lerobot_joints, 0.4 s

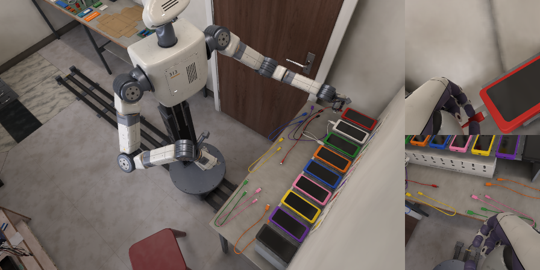R joints 15 27 -27 126 52 -96 55, 365 -64 1060, -51 44 -74, 86 21 -46, 11, tips 17 29 107, 17 66 108, 6 43 74, -10 40 66, -22 39 60. L joints 21 41 -1 57 0 -64 92, 533 684 921, 28 5 -96, 12 -99 -2, 2, tips 18 -34 107, 19 -56 109, 6 -44 64, -10 -42 57, -22 -42 52. Torso joints 880. Base. Camera 863 -348 2104, -49 25 -84, 59 80 -10
{"right_j1.pos": 14.9, "right_j2.pos": 27.3, "right_j3.pos": -27.0, "right_j4.pos": 126.5, "right_j5.pos": 52.3, "right_j6.pos": -96.4, "right_j7.pos": 54.6, "right_grip.pos": 11, "right_thumb_x.pos": 17.4, "right_thumb_y.pos": 28.6, "right_thumb_z.pos": 106.5, "right_index_x.pos": 17.4, "right_index_y.pos": 65.5, "right_index_z.pos": 108.1, "right_middle_x.pos": 6.4, "right_middle_y.pos": 43.4, "right_middle_z.pos": 74.2, "right_ring_x.pos": -9.9, "right_ring_y.pos": 40.1, "right_ring_z.pos": 66.2, "right_little_x.pos": -21.5, "right_little_y.pos": 39.4, "right_little_z.pos": 59.7, "left_j1.pos": 21.4, "left_j2.pos": 40.6, "left_j3.pos": -0.9, "left_j4.pos": 56.6, "left_j5.pos": 0.4, "left_j6.pos": -64.3, "left_j7.pos": 92.2, "left_grip.pos": 2, "left_thumb_x.pos": 18.1, "left_thumb_y.pos": -33.7, "left_thumb_z.pos": 106.7, "left_index_x.pos": 18.7, "left_index_y.pos": -56.4, "left_index_z.pos": 108.6, "left_middle_x.pos": 6.2, "left_middle_y.pos": -44.2, "left_middle_z.pos": 64.3, "left_ring_x.pos": -10.4, "left_ring_y.pos": -42.2, "left_ring_z.pos": 57.3, "left_little_x.pos": -21.7, "left_little_y.pos": -41.6, "left_little_z.pos": 52.1, "t1.pos": 879.6, "forward.pos": 0.0, "left.pos": 0.0, "turn_left.pos": 0.0}

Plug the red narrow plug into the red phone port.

{"right_j1.pos": 14.9, "right_j2.pos": 27.3, "right_j3.pos": -26.9, "right_j4.pos": 126.5, "right_j5.pos": 52.3, "right_j6.pos": -96.4, "right_j7.pos": 54.6, "right_grip.pos": 12, "right_thumb_x.pos": 17.3, "right_thumb_y.pos": 28.6, "right_thumb_z.pos": 106.5, "right_index_x.pos": 17.8, "right_index_y.pos": 65.8, "right_index_z.pos": 108.2, "right_middle_x.pos": 6.4, "right_middle_y.pos": 43.5, "right_middle_z.pos": 74.6, "right_ring_x.pos": -9.9, "right_ring_y.pos": 40.2, "right_ring_z.pos": 66.2, "right_little_x.pos": -21.4, "right_little_y.pos": 39.4, "right_little_z.pos": 59.8, "left_j1.pos": 21.0, "left_j2.pos": 40.6, "left_j3.pos": -0.4, "left_j4.pos": 56.6, "left_j5.pos": 0.6, "left_j6.pos": -63.1, "left_j7.pos": 92.6, "left_grip.pos": 0, "left_thumb_x.pos": 18.2, "left_thumb_y.pos": -37.9, "left_thumb_z.pos": 104.8, "left_index_x.pos": 19.4, "left_index_y.pos": -52.4, "left_index_z.pos": 106.5, "left_middle_x.pos": 6.2, "left_middle_y.pos": -44.2, "left_middle_z.pos": 64.4, "left_ring_x.pos": -10.6, "left_ring_y.pos": -42.4, "left_ring_z.pos": 57.0, "left_little_x.pos": -21.3, "left_little_y.pos": -41.7, "left_little_z.pos": 52.2, "t1.pos": 879.6, "forward.pos": 0.0, "left.pos": 0.0, "turn_left.pos": 0.0}
